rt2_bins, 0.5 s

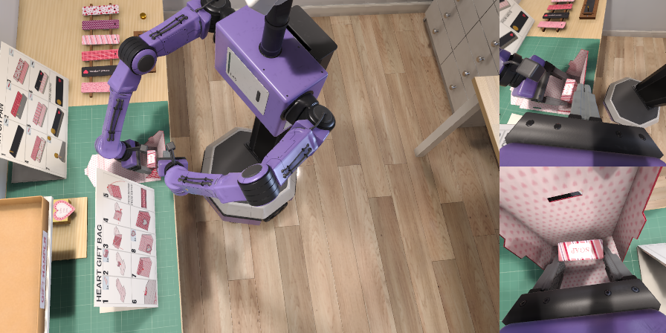R 474 -111 28, -46 24 -86, 48 88 0, 71. L 423 -45 142, -19 -71 -68, -85 47 -24, 0. Base. Camera 674 524 1638, -29 -23 -93, -78 62 9

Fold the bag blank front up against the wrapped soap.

0 130 127 128 128 128 128 84 128 128 128 128 128 128 255 128 128 128
